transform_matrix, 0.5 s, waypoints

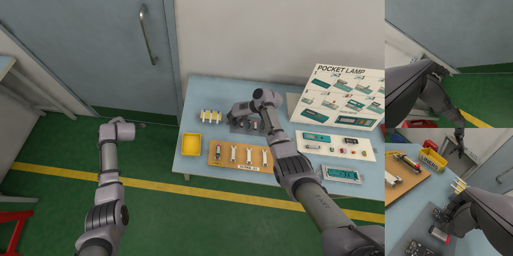R 543 -353 840, 0 0 -100, 42 91 0, 20, tips 15 29 124, 22 64 126, 5 64 125, -11 40 67, -27 38 60. L 663 219 834, 3 20 -98, -93 -34 -10, 96, tips 15 12 123, 26 -105 124, 5 -106 125, -16 -106 122, -40 -102 103. Base. Camera 218 -18 1644, 40 -12 -91, -29 -96 0
right matrix: -0.909 0.417 0.000 0.543 0.417 0.909 -0.001 -0.353 -0.001 -0.001 -1.000 0.840; gripper: 0.020; thumb: 0.015 0.029 0.124; index: 0.022 0.064 0.126; middle: 0.005 0.064 0.125; ring: -0.011 0.040 0.067; little: -0.027 0.038 0.060
left matrix: 0.355 -0.934 0.029 0.663 -0.918 -0.342 0.199 0.219 -0.176 -0.098 -0.980 0.834; gripper: 0.096; thumb: 0.015 0.012 0.123; index: 0.026 -0.105 0.124; middle: 0.005 -0.106 0.125; ring: -0.016 -0.106 0.122; little: -0.040 -0.102 0.103
base: 0.000 0.000 0.000

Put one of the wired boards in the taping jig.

right gripper: 0.000; thumb: 0.015 0.035 0.124; index: 0.022 0.058 0.125; middle: 0.005 0.059 0.125; ring: -0.011 0.040 0.066; little: -0.027 0.038 0.059
left matrix: 0.355 -0.934 0.029 0.663 -0.918 -0.342 0.199 0.219 -0.176 -0.098 -0.980 0.833
